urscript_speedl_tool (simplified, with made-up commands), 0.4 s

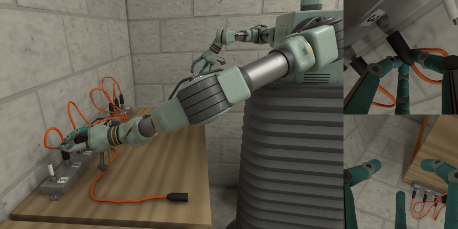R 148 238 1321, -50 84 22, -37 3 -93, 70, tips 0 -43 147, 37 22 147, -37 21 147. L -344 326 660, -98 18 10, -11 -6 -99, 8, tips 0 27 145, 2 -2 147, -6 3 147. Base. Camera 425, -1 34 94, 100 4 0

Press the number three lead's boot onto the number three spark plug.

right: speedl(in_tool([-0.001, 0.001, 0.001, 0.00, 0.00, 0.00]), a=5)
right: rq_move(130)
right: set_thumb([0.000, 0.000, 0.000])
right: set_index([0.000, 0.000, 0.000])
right: set_middle([0.000, 0.000, 0.000])
left: speedl(in_tool([-0.043, 0.003, 0.002, -0.01, 0.01, 0.01]), a=5)
left: rq_move(169)
left: set_thumb([0.000, 0.000, 0.000])
left: set_index([0.000, 0.000, 0.000])
left: set_middle([0.000, 0.000, 0.000])
set_base([0.000, 0.000, 0.000])
